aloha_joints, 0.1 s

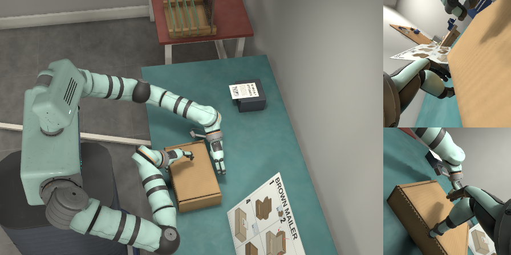R joints 68 36 -72 126 52 -105 112, 429 7 115, 21 6 -98, 92 34 22, 81, tips 13 -10 103, 18 85 106, 3 88 106. L joints 59 24 -43 61 118 -61 -54, 583 -9 55, 13 -36 -92, -6 93 -37, 26, tips 13 -20 104, 18 -59 105, 4 -59 106. Torso joints 242. Base. Camera 292 -852 1563, 12 57 -81, 99 -17 3
[1.037, 0.426, -0.758, 1.057, 2.059, -1.060, -0.944, 0.33, 0.013, -0.020, 0.104, 0.018, -0.059, 0.105, 0.004, -0.059, 0.106, 1.181, 0.623, -1.256, 2.200, 0.904, -1.836, 1.963, 1.00, 0.013, -0.010, 0.103, 0.018, 0.085, 0.106, 0.003, 0.088, 0.106, 0.242, 0.000, 0.000, 0.000]

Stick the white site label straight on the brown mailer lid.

[1.037, 0.426, -0.758, 1.057, 2.058, -1.060, -0.944, 0.33, 0.013, -0.020, 0.104, 0.018, -0.059, 0.105, 0.004, -0.059, 0.106, 1.186, 0.623, -1.250, 2.203, 0.918, -1.845, 1.964, 1.00, 0.013, -0.010, 0.103, 0.018, 0.089, 0.105, 0.003, 0.090, 0.105, 0.242, 0.000, 0.000, 0.000]
